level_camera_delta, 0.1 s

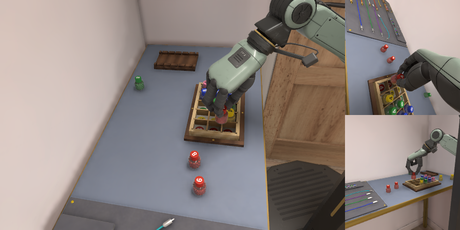R 92 458 475, -16 98 13, -86 -7 -50, 13, tips 19 40 149, 31 72 150, 8 71 149, -14 51 68. Base. Camera 574, -6 71 70, 100 8 0

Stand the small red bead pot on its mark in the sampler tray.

R522517507500500499488t502511497i499493498m500496499r500500500 B500500500
